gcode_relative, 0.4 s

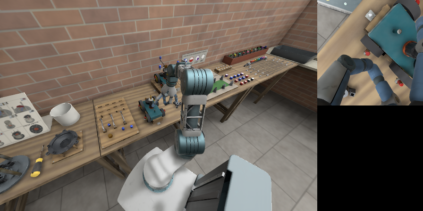R 276 -392 989, 8 17 -98, 89 -47 -1, 0, tips 0 -6 156, 104 0 153, 0 6 157, -104 0 153. Base. Head -54 46. Camera -13 98 1558, 40 -56 -72, -81 -59 0

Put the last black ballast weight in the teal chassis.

G91 G1 X0.0 Y0.0 Z0.0 A0.0 B0.0 C0.0 S35.2
M100 (thumb) 0.0 -60.6 25.7
M100 (index) -2.8 0.0 0.6
M100 (middle) 0.0 71.1 37.8
M100 (ring) 1.2 0.0 0.7
